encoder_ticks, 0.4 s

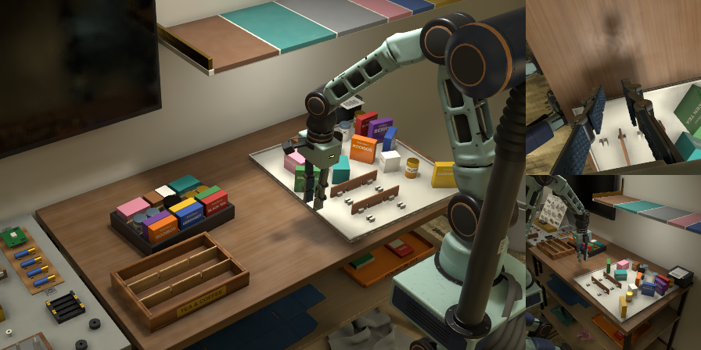R joints 5 22 19 115 -9 43 -70, 452 85 102, 1 1 -100, 100 -2 1, 28. Torso joints 252. Base. Camera -628 1072 1163, 66 -50 -56, -59 -81 3
2104,2296,2261,3361,1945,2542,1254,28,252,0,0,2048

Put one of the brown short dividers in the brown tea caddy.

2245,2263,2235,3401,1962,2534,1087,28,252,0,0,2048
